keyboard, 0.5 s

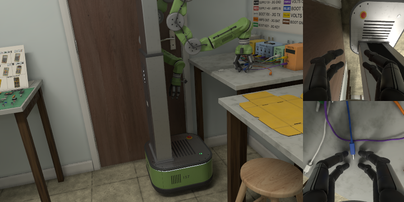R 507 439 1570, 0 100 0, 83 0 -55, 23, tips 18 -20 146, 18 20 147, -18 19 147, -18 -19 147. L 96 705 1959, -24 97 -5, 19 0 -98, 50, tips 18 33 146, 18 -33 146, -18 -33 146, -18 33 146. Base. Camera 1305, -4 35 94, 99 10 0

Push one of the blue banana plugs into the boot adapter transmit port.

R> d15 r9 w23 x1
